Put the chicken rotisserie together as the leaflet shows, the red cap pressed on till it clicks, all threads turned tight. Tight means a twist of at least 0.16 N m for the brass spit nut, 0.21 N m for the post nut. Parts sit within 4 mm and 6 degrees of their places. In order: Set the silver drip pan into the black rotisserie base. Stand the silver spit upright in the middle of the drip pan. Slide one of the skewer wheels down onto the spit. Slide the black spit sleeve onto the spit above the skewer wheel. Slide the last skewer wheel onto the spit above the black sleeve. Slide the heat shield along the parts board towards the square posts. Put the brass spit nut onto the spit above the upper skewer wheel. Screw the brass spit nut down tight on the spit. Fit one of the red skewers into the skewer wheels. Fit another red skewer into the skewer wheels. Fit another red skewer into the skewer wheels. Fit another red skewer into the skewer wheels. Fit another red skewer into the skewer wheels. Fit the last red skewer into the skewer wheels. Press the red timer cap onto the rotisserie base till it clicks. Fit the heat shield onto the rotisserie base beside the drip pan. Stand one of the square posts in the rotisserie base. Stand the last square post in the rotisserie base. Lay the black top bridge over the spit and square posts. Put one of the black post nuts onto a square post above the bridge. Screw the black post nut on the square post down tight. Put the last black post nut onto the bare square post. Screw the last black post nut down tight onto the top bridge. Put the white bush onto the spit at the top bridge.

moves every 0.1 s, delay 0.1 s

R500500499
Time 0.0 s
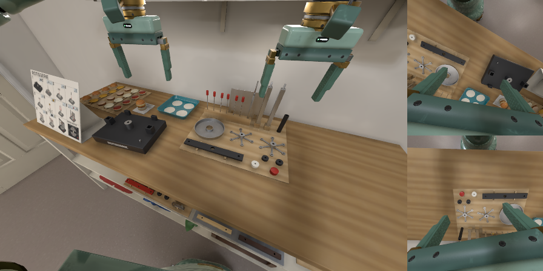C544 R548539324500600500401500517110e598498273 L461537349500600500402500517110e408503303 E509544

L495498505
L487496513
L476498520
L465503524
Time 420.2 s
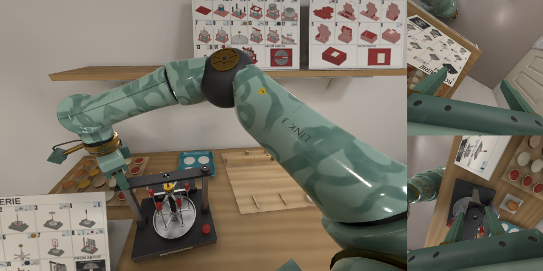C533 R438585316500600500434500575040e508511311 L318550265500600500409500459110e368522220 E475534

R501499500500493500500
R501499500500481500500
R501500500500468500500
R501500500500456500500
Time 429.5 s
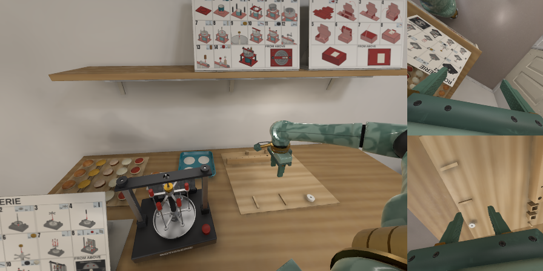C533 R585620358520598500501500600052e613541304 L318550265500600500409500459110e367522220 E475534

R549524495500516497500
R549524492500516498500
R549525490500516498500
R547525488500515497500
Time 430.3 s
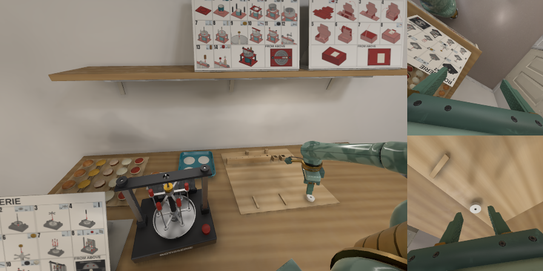C533 R623641349523597489541500591052e618547296 L318550265500600500409500459110e367522220 E475534

R509505495
hold
hold
hold
hold
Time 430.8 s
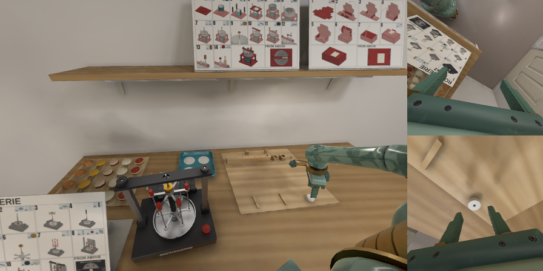C533 R626643347523597489541500591052e619547294 L318550265500600500409500459110e367522220 E475534

hold
R499500500
hold
R499500500
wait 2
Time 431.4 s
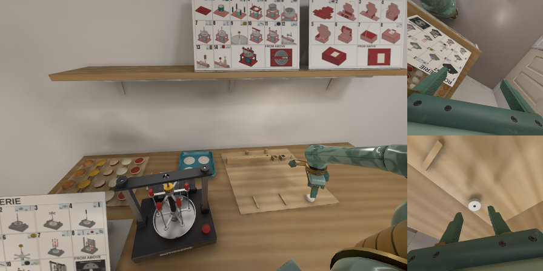C533 R626643348523597490541500591052e619547295 L318550265500600500409500459110e367522220 E475534

R503508498
R505516496
R506520496
R506520497501501499500e494507506
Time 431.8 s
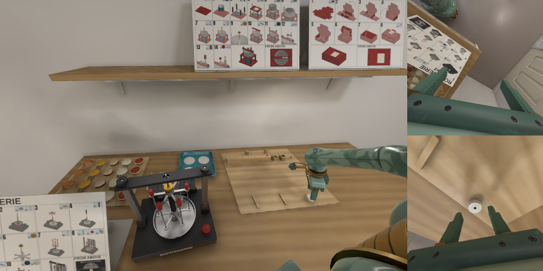C533 R627648346523597489541500591052e618548296 L318550265500600500409500459110e367522220 E475534

R506517497
R504514498500500500500
R501507499
hold
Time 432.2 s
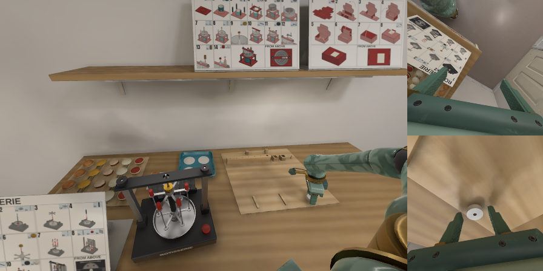C533 R629655345524597489541500591052e616551299 L318550265500600500409500459110e367522220 E475534

hold
R500500500501500500460
R501500500500500500460
R501500500500500500460
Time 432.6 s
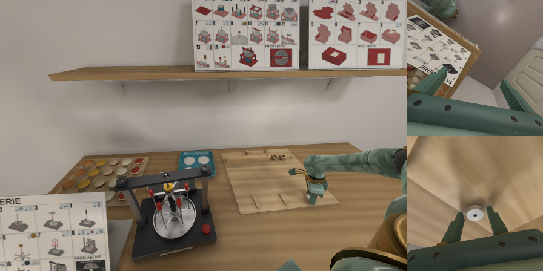C533 R629655345524597490541499591032e616551300 L318550265500600500409500459110e367522220 E475534

R500499500500500500490
R500499500500500500490
R500500500500500500490
hold
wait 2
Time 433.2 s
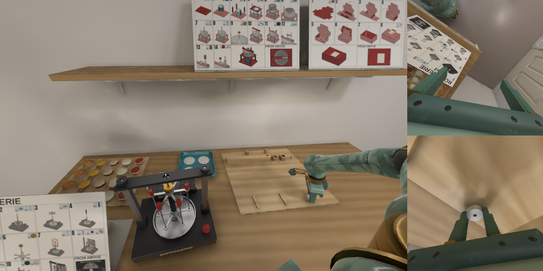C533 R629655346524597490541500591030e616551300 L318550265500600500409500459110e367522220 E475534

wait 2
R499489500
R496478502500499500500
R487470509500496500500
R477467515500490500500
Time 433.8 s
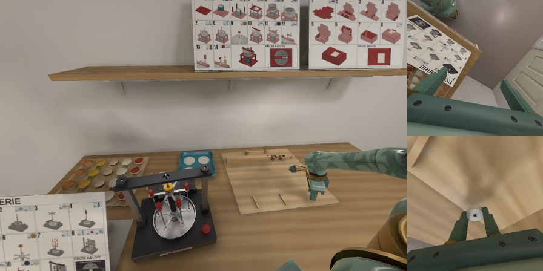C533 R628649346524597490540499592030e618549297 L318550265500600500409500459110e367522220 E475534

R469465518500480500500
R464465518499471500500
R461465516499467500500
R458467514500466500500
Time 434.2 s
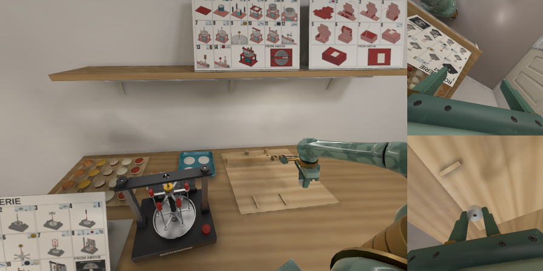C533 R614634354526597498508500600030e620547294 L318550265500600500409500459110e367522220 E475534

R456468511500466500500
R455470509500466500500
R453471508500466500500
R452472506499466500500
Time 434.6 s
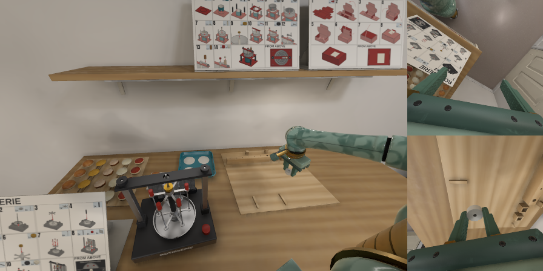C533 R595620359524596512458499591030e620545294 L318550265500600500409500459110e367522220 E475534

R451473503499467500500
R451475502500467500500
R450476500500466500500
R449476499500466500500
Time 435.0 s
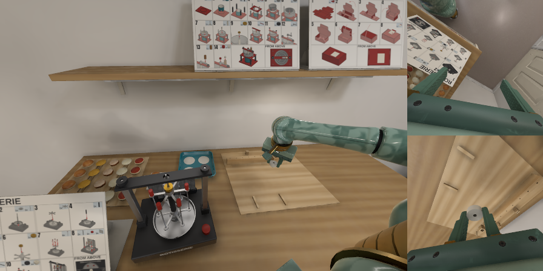C533 R574609360516596522420500559030e617544298 L318550265500600500409500459110e367522220 E475534

R449476497500467500500
R449478496500467500500
R448479494499466500500
R448479493499466501500
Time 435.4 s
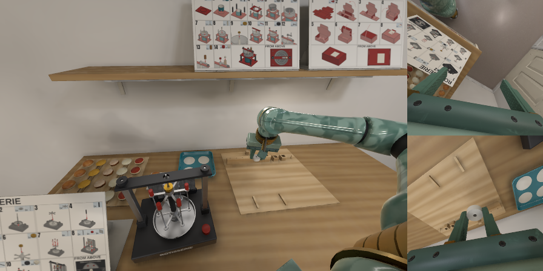C533 R552599359504596527401501513030e612542305 L318550265500600500409500459110e367522220 E475534

R448479491500467501500
R448480490500467500500e478491521
R448481488500466500500e475490519
R448482486500466501500e474490519
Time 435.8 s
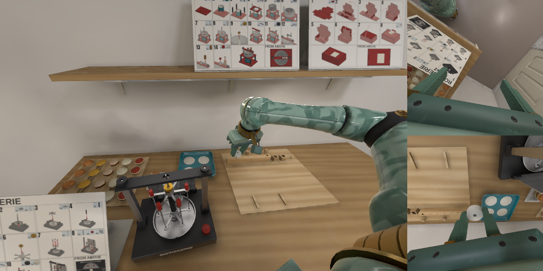C533 R529591356491596525407501463030e603539314 L317550265500600500409500459110e367522220 E475534

R449483484500467501500
R449483483500467500500
R450484481500466500500
R450485479500466500500
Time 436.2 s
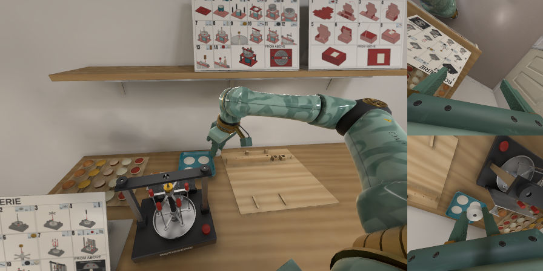C533 R507583349480597517437501423030e591535322 L318550265500600500409500459110e367522220 E475534

R451486476500467501500
R452487474500467501500
R454488471500466501500
R456490468500467500500
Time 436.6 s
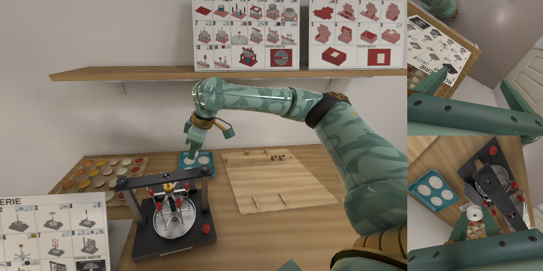C533 R486577338474597505482501402030e574533329 L318550265500600500409500459110e367522220 E475534

R462493467500473500500
R468495468500481500500
R478497474500490501500
R487498481
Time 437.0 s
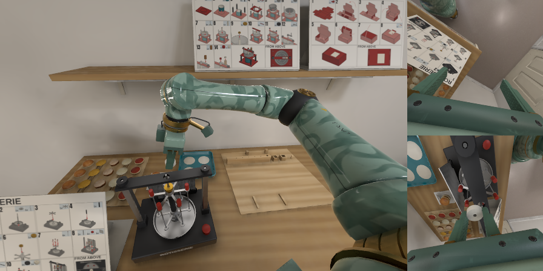C533 R470575325475597496518501402030e558532332 L318550265500600500409500459110e368522220 E475534

R495499490
R499500497499500500500
hold
hold
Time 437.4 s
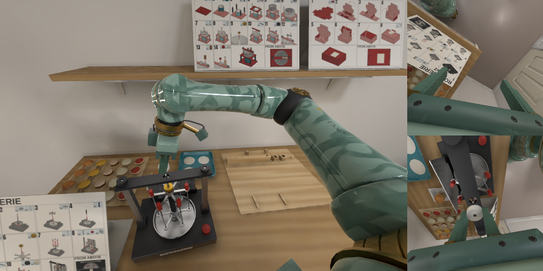C533 R468575321474596495519500402030e554532332 L318550265500600500409500459110e367522220 E475534

hold
hold
R501499500
R502499500
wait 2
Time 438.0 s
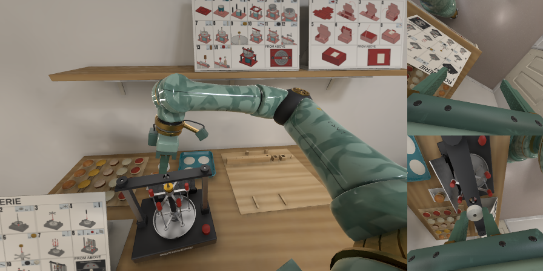C533 R468575321474596495519500402030e554532332 L318550265500600500409500459110e367522220 E475534

hold
R500509500
R499518501
R499517501
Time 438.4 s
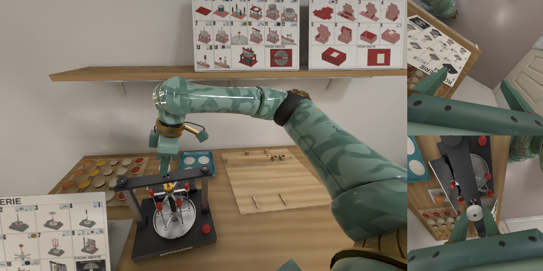C533 R468577322474596495519500402030e554533333 L318550265500600500409500459110e367522220 E475534

R500510500
R501504499
R501501499
hold
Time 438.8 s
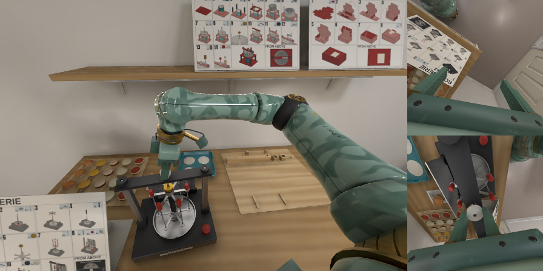C533 R468581322474596495519500402030e554536333 L318550265500600500409500459110e367522220 E475534

hold
R500506500
R500510499
R501508499
hold
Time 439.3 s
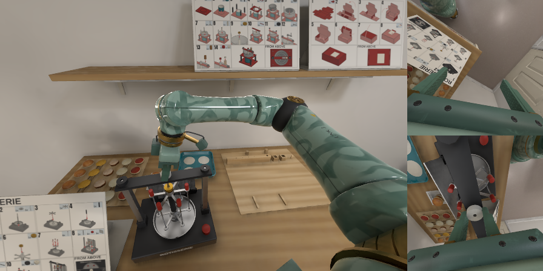C533 R468584322474596495519500402030e554538333 L318550265500600500409500459110e367522220 E475534

hold
hold
R500499500500499500522
hold
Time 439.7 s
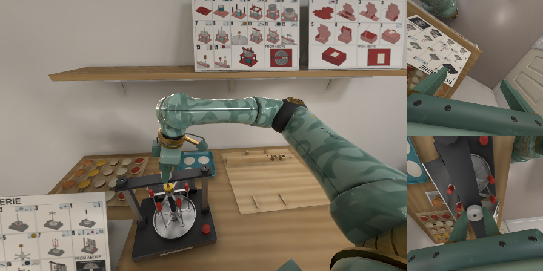C533 R468584322474596495519500402032e554538333 L318550265500600500409500459110e367522220 E475534

R500499499500500500500
hold
R502495500
R504486501
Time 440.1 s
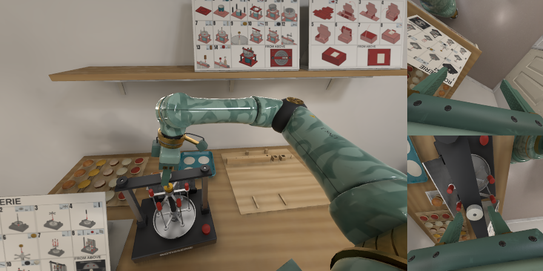C533 R468584322474596495519500402052e554538333 L318550265500600500409500459110e367522220 E475534

R506473501
R506461501
R504458500
R502461499
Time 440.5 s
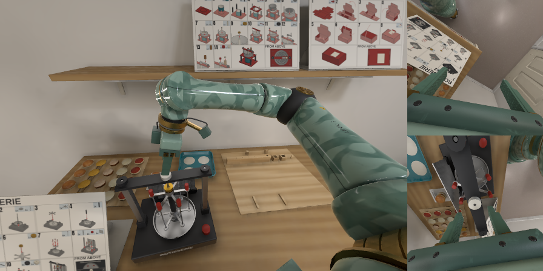C533 R470571322474596495519500402052e556531332 L318550265500600500409500459110e367522220 E475534

R500468499
R500477500
R500486500
hold
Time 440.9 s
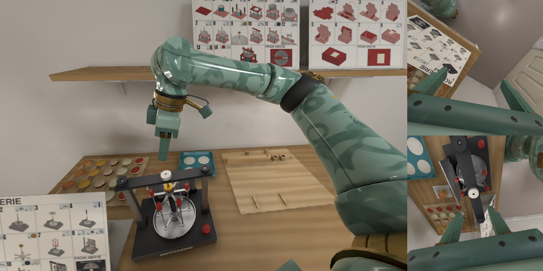C533 R470559322474596495519500402052e555523330 L318550265500600500409500459110e367522220 E475534

hold
hold
hold
hold
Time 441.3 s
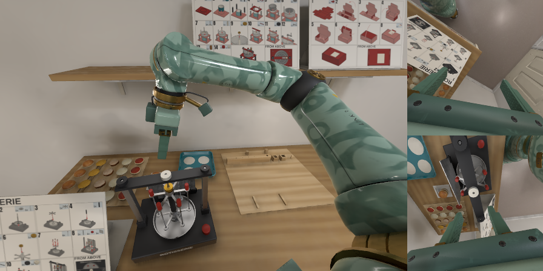C533 R470558322474596495519500402052e555522330 L318550265500600500409500459110e367522220 E475534

hold
hold
hold
hold
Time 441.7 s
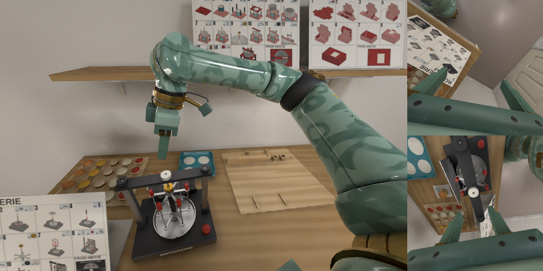C533 R470559322474596495519500402052e555522330 L318550265500600500409500459110e367522220 E475534

done
